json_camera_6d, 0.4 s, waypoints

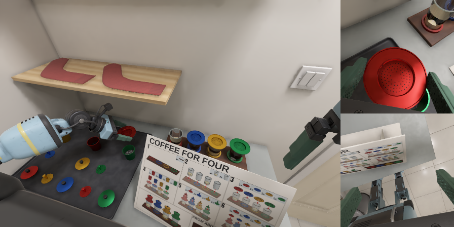R 255 92 211, 0 77 64, 92 25 -30, 110. L -209 87 657, 61 32 72, 48 57 -66, 87. Base. Head 15 40. Camera 620, 0 -77 -64
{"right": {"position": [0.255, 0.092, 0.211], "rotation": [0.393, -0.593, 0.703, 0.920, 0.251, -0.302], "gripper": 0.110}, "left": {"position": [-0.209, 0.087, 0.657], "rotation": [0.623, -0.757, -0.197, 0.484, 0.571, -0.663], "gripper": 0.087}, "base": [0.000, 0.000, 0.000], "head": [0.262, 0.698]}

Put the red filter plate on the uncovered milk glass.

{"right": {"position": [0.255, 0.092, 0.210], "rotation": [0.393, -0.593, 0.703, 0.920, 0.252, -0.302], "gripper": 0.110}, "left": {"position": [-0.047, 0.078, 0.674], "rotation": [0.707, -0.567, -0.423, 0.064, 0.647, -0.760], "gripper": 0.077}, "base": [0.000, 0.000, 0.000], "head": [0.259, 0.698]}
